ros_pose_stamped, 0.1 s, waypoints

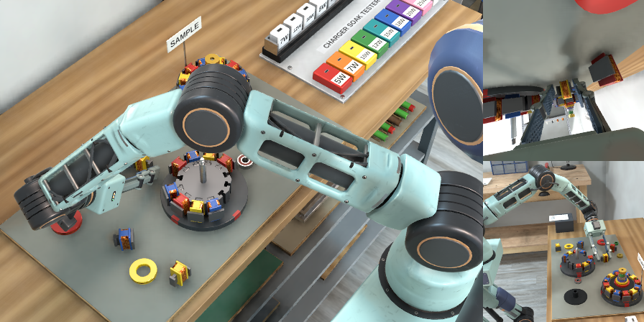R 588 85 35, 14 -81 -57, 98 18 0, 46. Base. Camera -117 623 1106, 41 -49 -77, -77 -64 0
pose: {position: {x: 0.5877, y: 0.0851, z: 0.0350}, orientation: {x: 0.569, y: 0.680, z: -0.298, w: 0.354}}
gripper: {position: 0.0456}
base: {forward: 0.0000, left: 0.0000, turn_left: 0.000}

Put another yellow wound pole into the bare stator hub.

pose: {position: {x: 0.5890, y: 0.0835, z: 0.0429}, orientation: {x: 0.569, y: 0.680, z: -0.298, w: 0.355}}
base: {forward: 0.0000, left: 0.0009, turn_left: 0.001}
